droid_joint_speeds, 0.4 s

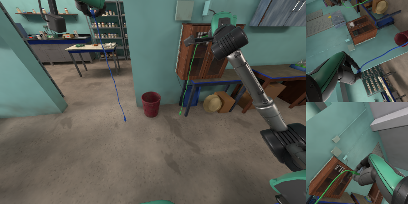R joints 48 45 -20 119 -10 -72 45, 579 -330 506, 79 -39 -47, 44 -16 88, 0, tips 15 36 124, 16 57 125, 7 45 63, -11 43 56, -22 42 51. L joints 87 34 -42 101 47 -76 -45, 587 129 571, 88 32 -34, -34 94 0, 1, tips 15 -35 124, 16 -58 125, 7 -45 64, -10 -42 57, -22 -42 52. Torso joints 369. Base. Head -8 38. Camera 97 -11 558, 77 -11 -63, -14 -99 0

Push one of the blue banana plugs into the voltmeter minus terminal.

[0.00, 0.00, 0.00, 0.00, 0.00, 0.00, 0.00, 1.00, 0.000, 0.000, 0.000, 0.000, 0.000, 0.000, 0.000, 0.000, 0.000, 0.000, 0.000, 0.000, 0.000, 0.000, 0.000, 0.00, 0.00, 0.00, 0.00, 0.00, 0.00, 0.00, 1.00, 0.000, 0.000, 0.000, 0.000, 0.000, 0.000, 0.000, 0.000, 0.000, 0.000, 0.000, 0.000, 0.000, 0.000, 0.000, 0.000, 0.028, 0.000, 0.000, 0.00, 0.00]
